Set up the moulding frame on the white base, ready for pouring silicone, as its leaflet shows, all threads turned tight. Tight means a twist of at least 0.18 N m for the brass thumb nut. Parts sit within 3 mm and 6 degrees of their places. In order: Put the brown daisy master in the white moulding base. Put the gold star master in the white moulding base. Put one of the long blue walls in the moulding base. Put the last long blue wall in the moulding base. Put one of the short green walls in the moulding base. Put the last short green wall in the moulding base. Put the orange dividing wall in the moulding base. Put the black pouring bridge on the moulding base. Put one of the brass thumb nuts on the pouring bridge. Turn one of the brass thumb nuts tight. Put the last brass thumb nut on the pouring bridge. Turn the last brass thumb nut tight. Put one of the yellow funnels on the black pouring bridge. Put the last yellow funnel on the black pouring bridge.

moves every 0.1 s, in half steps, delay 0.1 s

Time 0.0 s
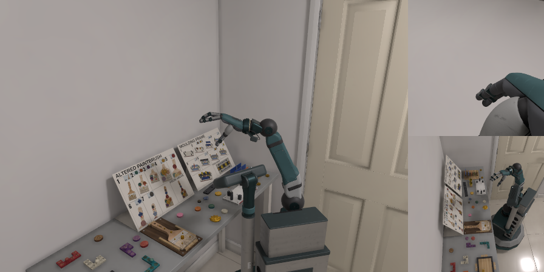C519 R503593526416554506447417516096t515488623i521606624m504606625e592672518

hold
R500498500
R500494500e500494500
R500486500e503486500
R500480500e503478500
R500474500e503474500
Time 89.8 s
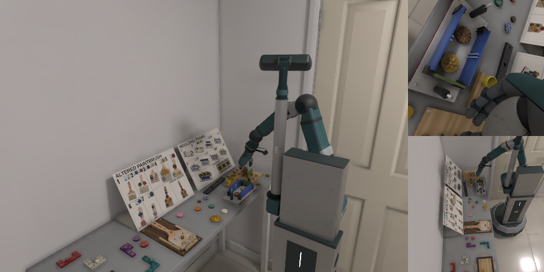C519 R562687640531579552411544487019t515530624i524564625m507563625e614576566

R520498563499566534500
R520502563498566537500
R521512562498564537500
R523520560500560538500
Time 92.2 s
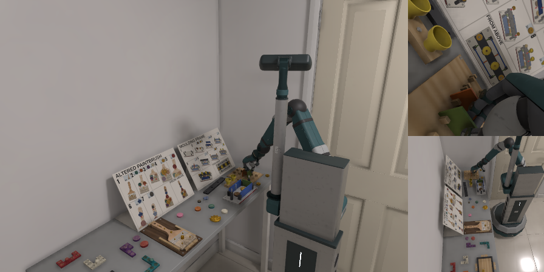C519 R568706661520595524422500562004t515537624i524556625m506556626e610586585

Rt500504500i500495500m500495500
R500496500t500501500i500499500m500499500
R500480500t501505498i499499499m499498498
R500462497t501507497i499498498m499497497
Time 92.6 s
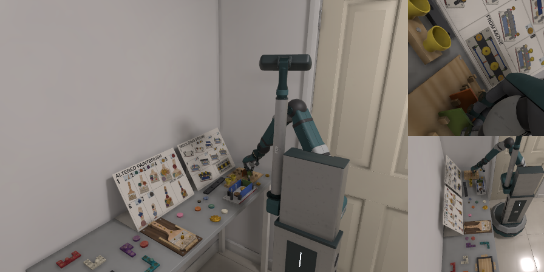C519 R568704662520595524422500562002t515538625i524554626m507554626e611585584

R496452490493506504500t501508498i499496499m500495498
R491452478484514506500
R480442464471526510500m500496499
R472432449460536512500
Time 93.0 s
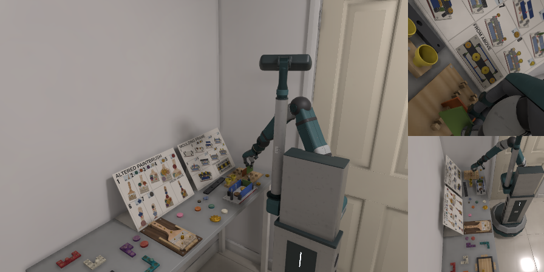C519 R566693656517598511428504570000t515538625i524554626m507553626e614580577

R467434435454544512500
R464444428451552509500
R459466423450556505500
R458486419450558499500
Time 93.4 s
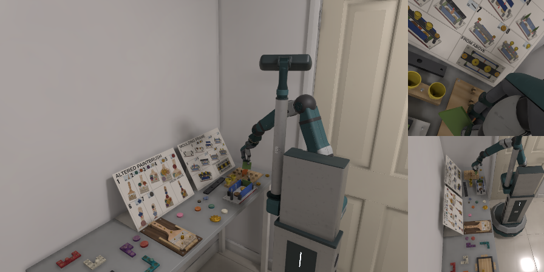C519 R560682642508597477452524584000t515539625i524554626m507553626e615578571

R458498416452560492500
R457504415457562485500
R456512413461562481500
R456522410466562474500
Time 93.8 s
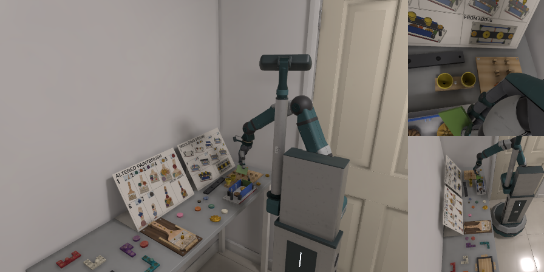C519 R549682621495582444500556583000t515539625i524554626m507553626e609579570

R459536413473558471500
R464546422482550468500
R474544439487538471500
R482538460492524480500
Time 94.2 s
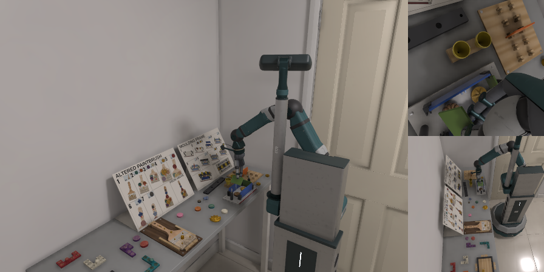C519 R541690604489575435541563566000t515539625i524554626m507553626e598584571

R491538478498512489500
R497536494499506496500
R500524500
R501508501
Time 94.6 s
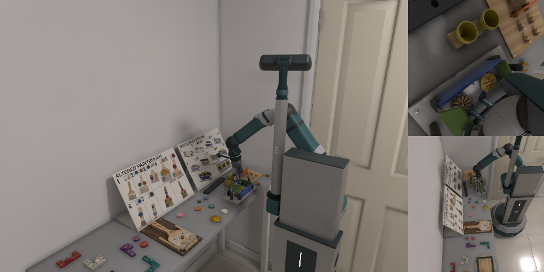C519 R540697601489575434549562562000t515539625i524554626m507553626e593587573

hold
Rt500507497
R500500500501498501500
R501502501503496506500
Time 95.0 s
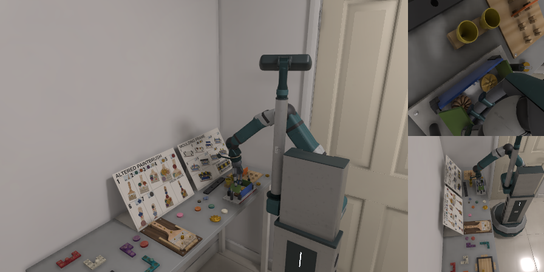C519 R540697601489575435548562562000t515538624i524554626m507553626e593587573

R504504502507494510500
R504508502
R500510500t500505499i500498499m500497499
R499512499t500502500i500499500m500499500
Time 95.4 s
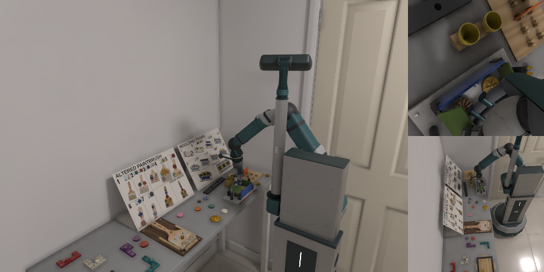C519 R540699601487576436544562565000t515538624i524554626m507553626e594586572

R500510500t500499500i500501500m500501500
R501506499t500497500i500503500m500503500
R499502499t500495500i500505500m500505500
R497498497t500495500i500506500m500507500
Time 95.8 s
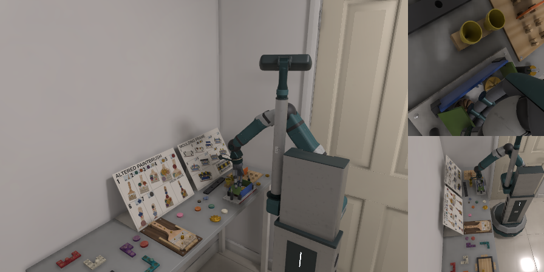C519 R540700601487576436544562565005t515536625i524556626m507555626e594587573

R497496497t500498500m500505500
R496494493m500502500
R493492490m499500500
R492494488m499500499
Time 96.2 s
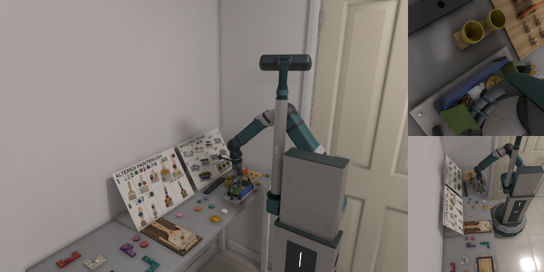C519 R539699600487576436544562565013t515533625i524561626m507561626e593586572

R492496491i500499500
R493500493
R495502491
R495504491500500500500
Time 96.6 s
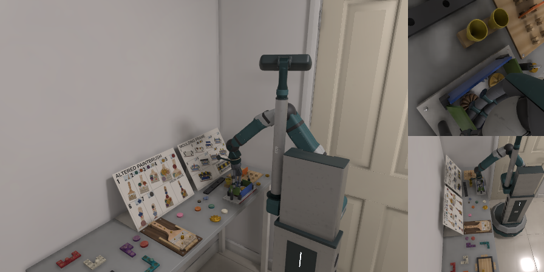C519 R537699598487576437544562565013t515533625i524560626m506561625e593587571

R496508493
R496510496
R497512497
hold
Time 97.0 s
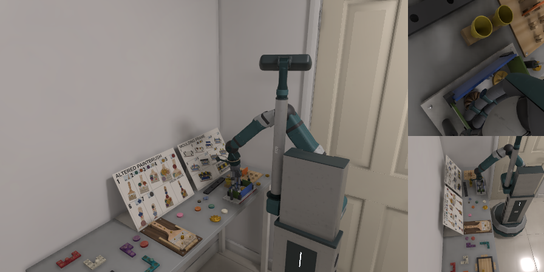C519 R536701597488577437544561566013t515533625i524560626m506561625e591587571

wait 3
Rt500499500i500501500
hold
R500498500
R500484500
R501470501501498501500t500498500i500502500m500502500
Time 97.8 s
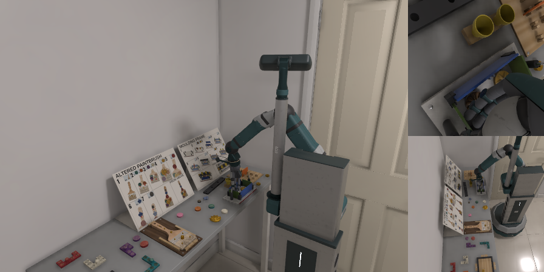C519 R536701597488577437544561566014t515532625i524561626m506561625e592587570

R505472509501490507500
R509478522502482511500
R516482545506472519500
R523484566512460525500
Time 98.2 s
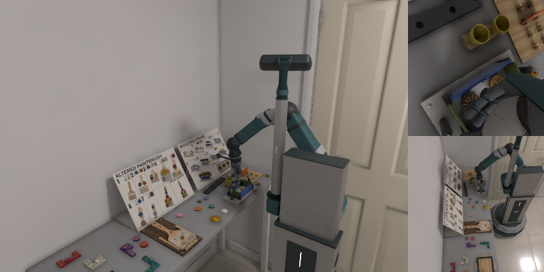C519 R537696599488577437536562569017t515530625i524563626m506563625e595585570

R530490586519452526500
R537494602526448525500
R541496609532446523500
R541496609537446517500
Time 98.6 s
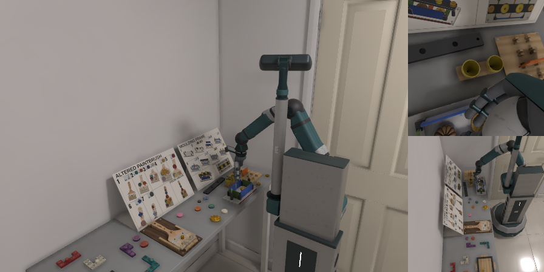C519 R545694620495584446493553584018t515530625i524563626m506563625e604582574

R541496609541444512500
R541496609545444505500
R541498607547446501500
R540498599547448495500
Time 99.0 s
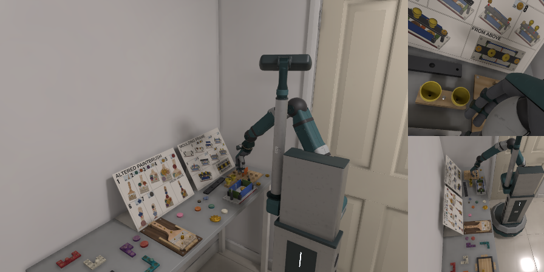C519 R553693644506597475454525585018t515530625i524563626m506563625e608583578

R536498589547450489500
R531500575546454488500
R522500553539464489500
R514504533529474490500
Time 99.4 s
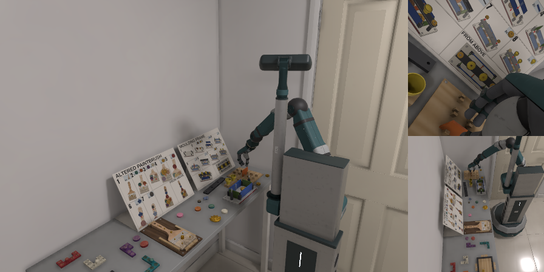C519 R560693663516598511428504569018t515530625i524563626m506563625e610584582

R509516516516486494500
R505524506507494496500
R503518503
hold
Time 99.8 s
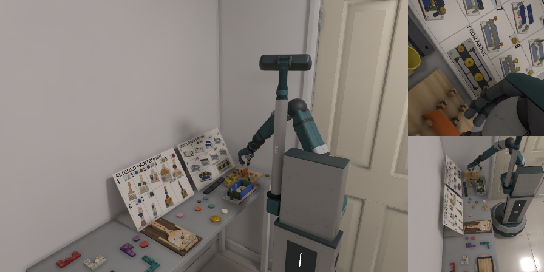C519 R562696667519595523421500561018t515530625i524563626m506563625e610585584

hold
hold
R497514500
R496528498
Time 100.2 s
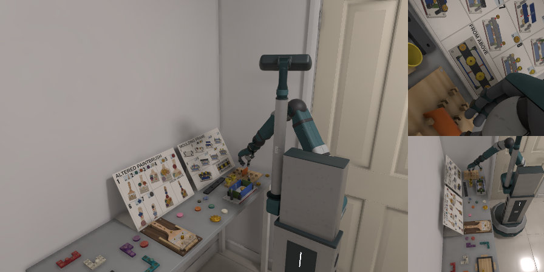C519 R562698667519595523421500562018t515530625i524563626m506563625e609586585

R497532500500500500500
R500528500
R500522500
R500516500t500506500i500493500m500495500
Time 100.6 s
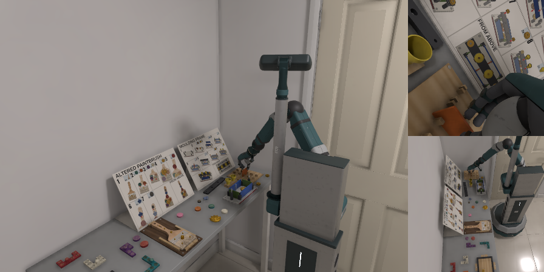C519 R561704667519595523421500561018t515530625i524563626m506563625e607589588

R499510499
R501506499t500506500i500493499m500495500
Rt500506500i500493499m500495500
R500502500t500505500i500494500m500495500
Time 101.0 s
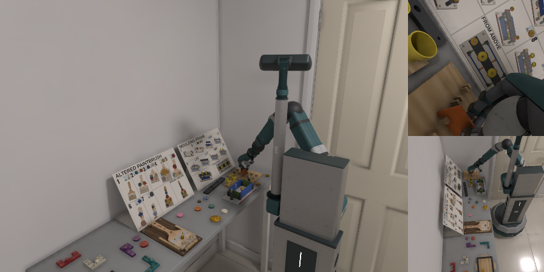C519 R561706667519595523421500561004t515537625i524555626m506557625e607589589

Ri500497500m500495500
Ri499497499m501500500
R500496500t501507498i498495498m500499499
R501482499t502511496m500498498
